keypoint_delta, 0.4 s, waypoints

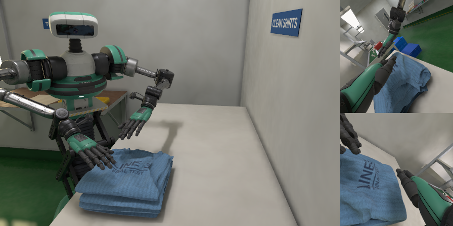R -262 481 799, 23 96 -17, 76 -29 -58, 29, tips 56 104 74, 27 143 97, 4 153 102, -18 145 98, -39 123 85. L -150 460 1016, -10 98 -19, 43 22 88, 28, tips 55 -104 74, 26 -141 100, 5 -153 102, -17 -144 97, -40 -123 85. Base. Camera 589, 0 32 95, 100 0 0

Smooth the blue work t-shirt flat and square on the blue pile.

R460503505496500502489505506t499501500i500500501m500500500r500501499l499499500 L461504479501501500499501501t500500500i501497496m500500500l500500500 B500500500
